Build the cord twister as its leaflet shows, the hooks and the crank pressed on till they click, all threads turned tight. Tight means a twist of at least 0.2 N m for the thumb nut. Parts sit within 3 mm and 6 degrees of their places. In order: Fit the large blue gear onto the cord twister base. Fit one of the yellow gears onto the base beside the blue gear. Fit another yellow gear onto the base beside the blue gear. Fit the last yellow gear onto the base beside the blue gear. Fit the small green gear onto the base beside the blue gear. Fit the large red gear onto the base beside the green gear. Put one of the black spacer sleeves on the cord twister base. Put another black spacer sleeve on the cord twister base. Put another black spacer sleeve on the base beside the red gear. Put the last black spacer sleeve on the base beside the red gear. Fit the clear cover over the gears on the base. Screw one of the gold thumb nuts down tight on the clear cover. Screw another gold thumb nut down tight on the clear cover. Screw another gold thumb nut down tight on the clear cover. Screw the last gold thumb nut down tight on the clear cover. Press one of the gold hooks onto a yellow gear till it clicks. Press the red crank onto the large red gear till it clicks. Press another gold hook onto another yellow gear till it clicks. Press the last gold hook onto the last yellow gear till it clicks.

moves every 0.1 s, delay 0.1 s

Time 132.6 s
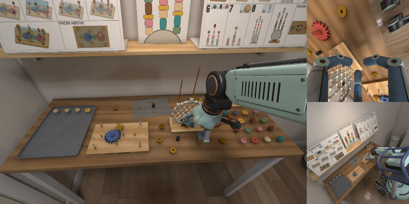C542 R545609325498598519416509447030t500478632i520512632m480511632e553512235 E497542

R508497502501500501500
R517493504503499501500
R529488507506499502500
R539485510508499503500
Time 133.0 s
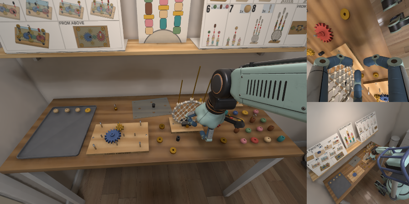C542 R548608326497598521416509447030t500478632i520512632m480511632e553512234 E497542

R545483516508499503500
R547483523509499502500
R540486531509499502500
R529489539508500501500
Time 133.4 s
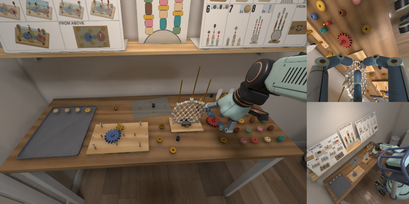C542 R567601334492594533416511446030t500478632i520512632m480511632e551512235 E497542

R515495548508500499500
R501500551508500498500
R490504551508500498500
R484508549507500497500
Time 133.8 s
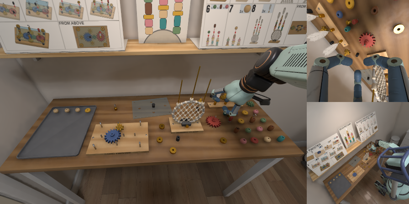C542 R574598353491590543417517447030t500478632i520512632m480511632e555515248 E497542

R484510539506500497500
R488509528505500498500
R493506516
R496503507
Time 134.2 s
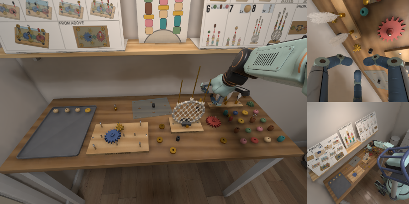C542 R569601371495587550417524449030t500478632i520512632m480511632e556520259 E497542

R498502502
R499501501
hold
hold
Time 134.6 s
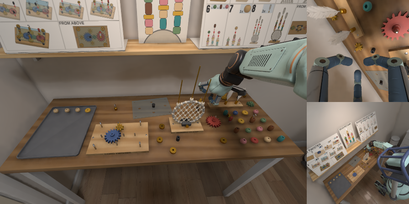C542 R568602373495586551417525449030t500478632i520512632m480511632e556521260 E497542

hold
R498505508502500500500
R497511516503501500500
R497516522503501500500
R498519524503502500500
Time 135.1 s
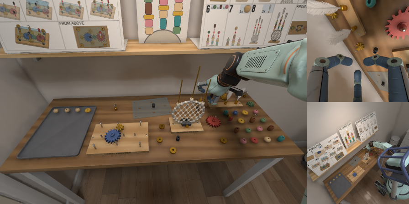C542 R567605377495585553417526451030t500478632i520512632m480511632e557523265 E497542

R498519523503502500500
R498517520504502500500
R499511512
R500505506
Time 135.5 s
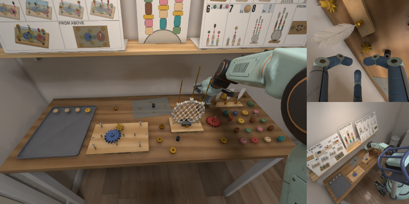C542 R567613387497582557416528454030t500478632i520512632m480511632e557528273 E497542

R500502502
hold
hold
R500500500
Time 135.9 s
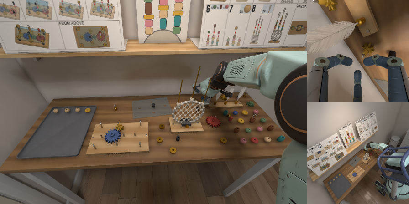C542 R566614388497582557416528454030t500478632i520512632m480511632e557528273 E497542

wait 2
R501504500497500500500
R501508501494500499500
R501512502491500499500
R501514501488500499500
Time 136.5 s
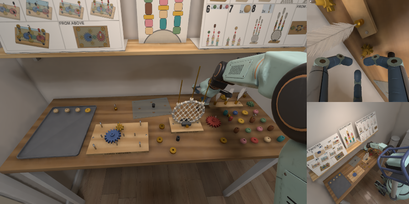C542 R567616388497585552416526453030t500478632i520512632m480511632e558531277 E497542

R501515501487500499500
R501515501488500500500
R500513501490500500500
R500509501493500499500
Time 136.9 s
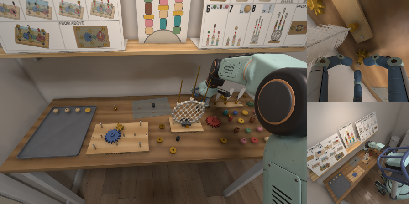C542 R567622388498593538416519449030t500478632i520512632m480511632e558536283 E497542

R500504500496500499500
R500501500
hold
hold
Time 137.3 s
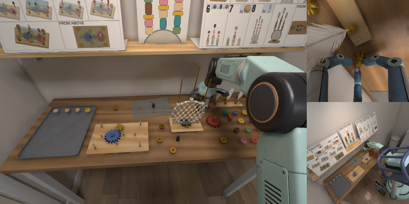C542 R567624388499595531416516448030t500478632i520512632m480511632e559539286 E497542

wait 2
Rt500504500i497498500m504498500
hold
Rt500504500i497498500m504498500
Rt500503500i496498500m504498500
Rt500503500i496498500m504498500
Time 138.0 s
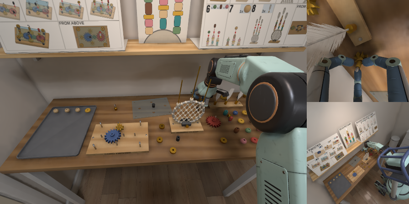C542 R567624388499595531416516448022t500481632i517510632m483509632e559539286 E497542

Rt500503500i496498500m504498500
Rt500504500i496497500m504498500
Rt500504500i496497500m504498500
Rt500504500i496497500m504498500
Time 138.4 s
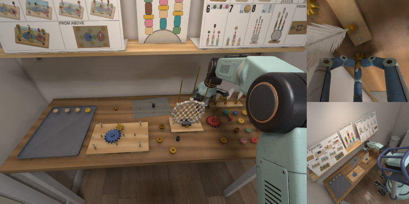C542 R567624388499595531416516448012t500486632i512507632m488507632e559539286 E497542

Rt500499500i500499500m501500500
Rt500501498i497498497m503498497
Rt500504497i494496495m506496495
Rt500506496i492496494m507496494
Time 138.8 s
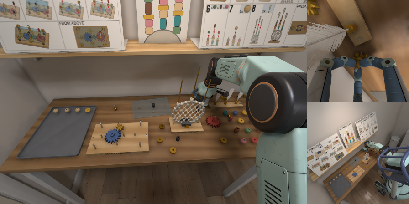C542 R567624388499595531416516448010t500486633i511506633m489506633e559539286 E497542

Rt500504497i494497496m505497496
R500499500501500501500t500503498i495498497m504498498
R500496500504500501500
R500492499507500500500
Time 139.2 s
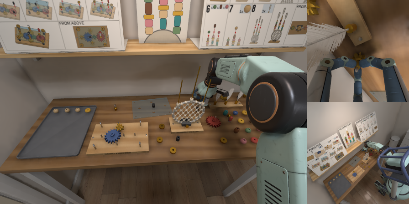C542 R567624388498595531416516448008t500487631i511506632m490506631e559539286 E497542

R500489499508500500500
R500491499507500501500
R500494500505500500500
R500497500503500500500
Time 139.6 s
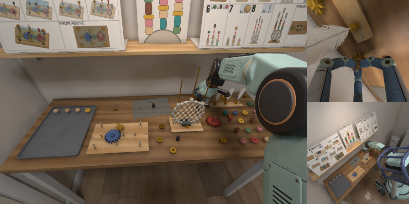C542 R567620388497591542416521450008t500487631i511506632m490506632e558534280 E497542

R500498500
R500499500501500500500
hold
R500500500
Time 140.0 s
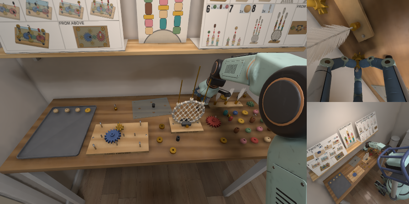C542 R567620388498590544416522451008t500487631i511506632m490506632e558533280 E497542

hold
hold
R499496493
R498491486499499501500
R498488481499498502500
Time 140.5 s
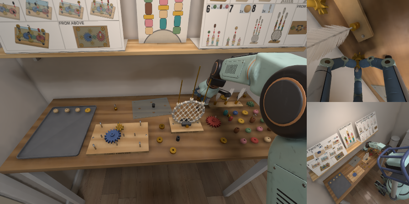C542 R567618386497590544416522450008t500487631i511506632m490506632e558531277 E497542

R499488479499498502500
R499488480499498501500t500502499m503496497
R500488481498499501500
R502487478498499502500
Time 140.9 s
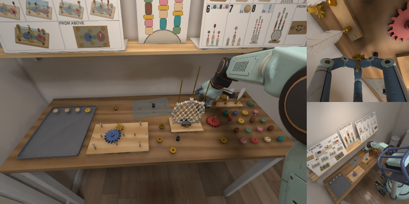C542 R566613377494590543417519448008t500487631i510506632m490506631e557526269 E497542

R505486472498498503500
R509482464498498503500
R512480457498499504500
R511482457498499504500
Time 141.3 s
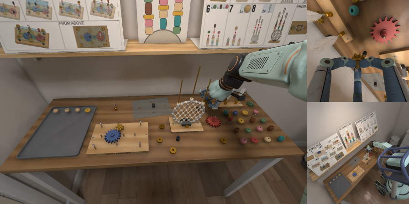C542 R568607366490591541417515446008t500487632i510506632m490505631e557521261 E497542

R507486462498499503500t500504498i495497496m505497497
R502490464498498502500i494496496
R496492466498498501500t500505497i494496495m506496496
R488493467498498501500
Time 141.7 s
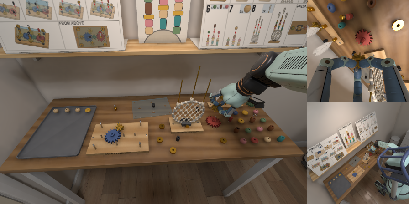C542 R571601349485591539418511444008t500487632i510506632m490505631e554515247 E497542

R479495469498498500500t500504498i495497496m504497497
R467498471498497499500i494497496m505497497
R456500474497497499500i494496495m506496496
R446501479497497498500i495497496m505497497
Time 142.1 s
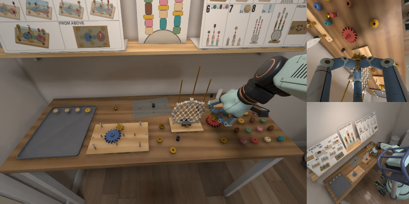C542 R562599335484591537420510441008t500487632i510506631m490505631e551512233 E497542

R441502486497497498500i494496495m505496496
R438503491497497499500
R436504494497497499500
R437505496497497498500
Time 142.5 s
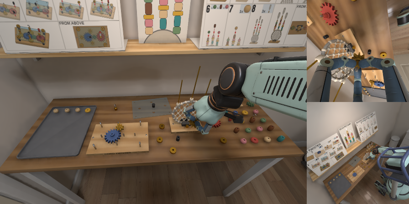C542 R534600327486594532423510437008t500487632i510505631m490505631e555511228 E497542

R436505498497497498500
R437505500496497499500
R436506500496497499500
R437507501497497498500
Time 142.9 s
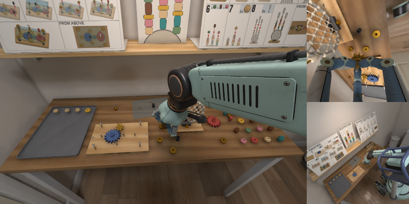C542 R510602326489596527425510434008t500487632i510505631m490505631e555513237 E497542

R435506502497497498500
R435507503497497499500
R437507503497497499500
R436508503496497499500
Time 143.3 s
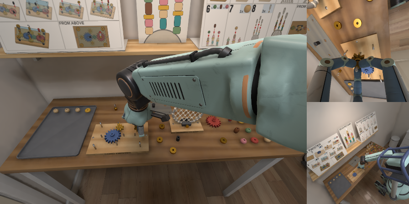C542 R484605326492597522428510431008t500487632i510505631m490505631e544517251 E497542

R437509503497497498500
R440511503497498498500
R448512502497498499500
R460514502498498500500
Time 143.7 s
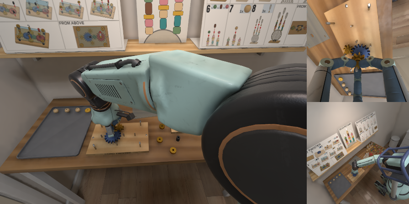C542 R457608327495598517431509428008t500487632i510505631m490505631e525527263 E497542

R475514502
R488510501i495497496m503497498
R496505500500499500500i496497497m503497499
R500503500t500503498m502498499
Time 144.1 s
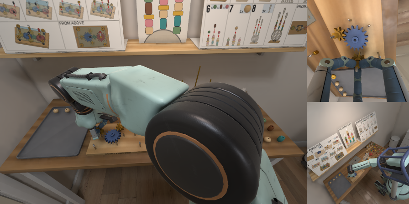C542 R444614328495599515432508427008t500487632i510505631m490505631e515534267 E497542

R501502500500500501500
Rm503497498
hold
hold
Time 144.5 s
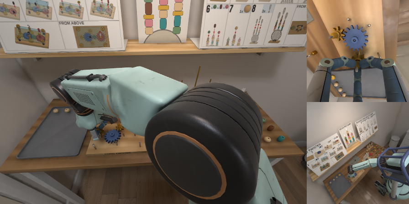C542 R444615328495599515433507426008t500487632i510505631m490505632e515534268 E497542

R501502500499499500500
R503505500498498500500
R503507500498498500500
R501508500
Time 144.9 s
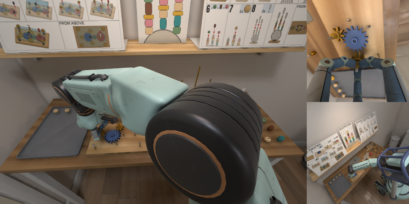C542 R445616328494599513434506425008t500487632i510505631m489505632e515535268 E497542

R500510500
R500511500
R501509500
R500505500
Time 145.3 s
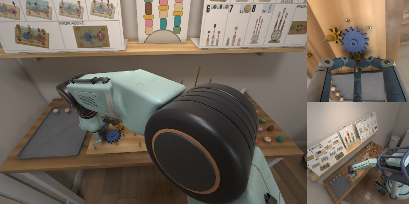C542 R445620328494599512435506425008t500487632i510505631m489505632e515535269 E497542

R500503500
hold
hold
Rt500503499i497498498
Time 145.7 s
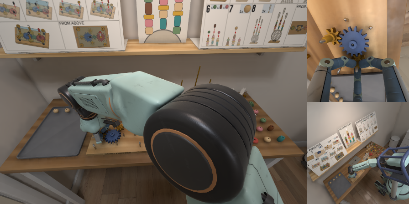C542 R445621328494599512435506425008t500487632i510505631m489505632e515536269 E497542

Rt500501499i499499499m501499499
Rt500499500i501500500m499500500
Rt500497500i503502500m497502500
Rt500495500i505503500m496502500
Rt500491501i509505501m492506500
Rt500494501m493505500
Ri505503501m496503500
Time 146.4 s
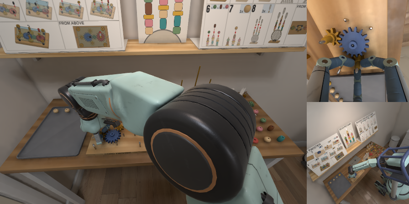C542 R445621328494599512435506425023t500480632i516509632m483509632e515536269 E497542

Rt500499500
hold
hold
R500499500
R500498500
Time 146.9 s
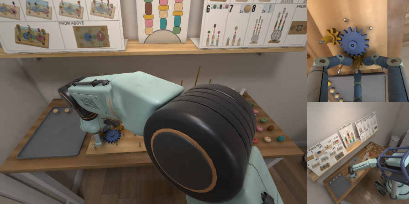C542 R445621328494599512435506425029t500478632i519511632m481511632e515536269 E497542

R500494500
R500488500
R500480500
R499473500
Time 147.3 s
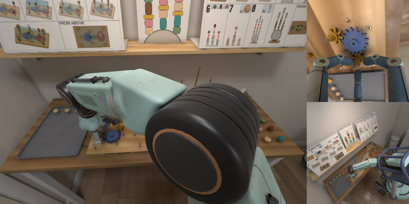C542 R445617328494599512435506425029t500478632i519511632m481511632e515535268 E497542

R497469499
R494469497
R492477496499500499500
R491486496
